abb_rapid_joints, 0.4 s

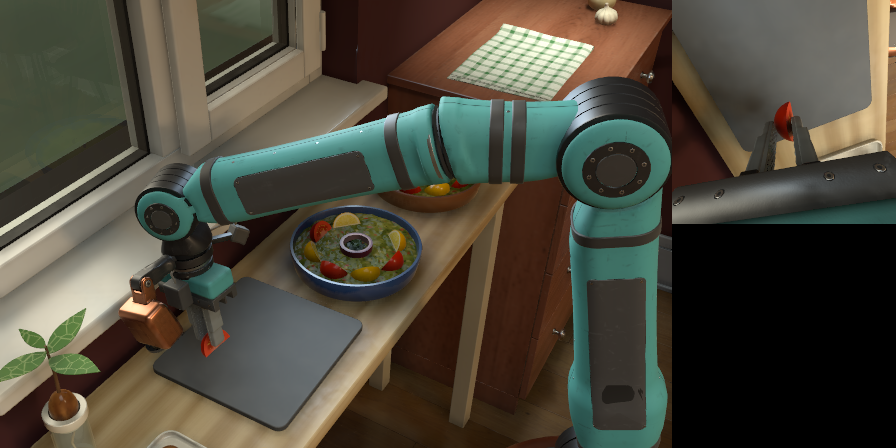R joints -32 6 104 4 77 -67, 568 338 73, -15 -2 -99, -98 -13 16, 20. Camera -127 819 885, 54 -59 -60, -73 -68 0
MoveAbsJ [-32.3,6.0,104.5,4.1,77.4,-66.6], vmax, fine, tool0;
g_MoveTo 20.0;

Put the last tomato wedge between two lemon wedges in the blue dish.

MoveAbsJ [-23.4,-1.0,110.1,5.4,77.7,-55.0], vmax, fine, tool0;
g_MoveTo 18.2;
